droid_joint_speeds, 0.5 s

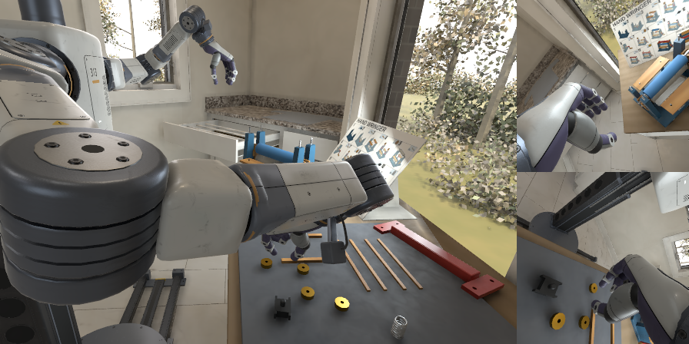R joints 65 62 -75 84 122 -89 -134, 478 -312 929, 20 31 -93, -81 58 2, 14, tips 15 26 124, 15 67 126, 6 43 74, -10 40 66, -21 39 60. L joints 93 73 -57 119 77 -100 51, 471 350 1220, 0 0 -100, -98 -20 0, 42, tips 15 -18 125, 21 -75 125, 4 -76 125, -12 -76 122, -27 -78 109. Torso joints 730. Base. Camera 292 -714 1258, 28 89 -35, 96 -28 4

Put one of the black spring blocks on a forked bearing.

[-0.05, 0.05, -0.01, -0.16, -0.08, -0.24, -0.54, 0.86, 0.000, 0.000, 0.000, 0.000, 0.000, 0.000, 0.000, 0.000, 0.000, 0.000, 0.000, 0.000, 0.000, 0.000, 0.000, 0.00, 0.00, 0.00, 0.00, 0.00, 0.00, 0.00, 0.56, 0.000, 0.000, 0.000, 0.000, 0.000, 0.000, 0.000, 0.000, 0.000, 0.000, 0.000, 0.000, 0.000, 0.000, 0.000, 0.000, 0.000, 0.000, 0.000]
